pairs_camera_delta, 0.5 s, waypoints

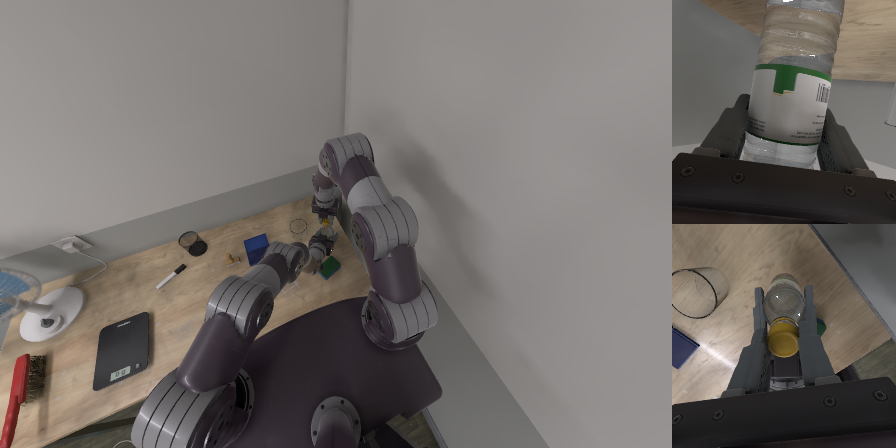R -38 -13 908, 0 55 83, 98 15 -10, 30. L -35 45 1013, 28 -47 84, -95 -25 17, 63. Camera 964, 0 -56 -83

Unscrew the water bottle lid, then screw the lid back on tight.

R: position x=+0 y=+2 z=+4 rotation rx=+0.0 ry=+0.2 rz=+0.1 grip=-30 | L: position x=+1 y=+1 z=+1 rotation rx=+0.2 ry=+0.2 rz=-0.2 grip=-7
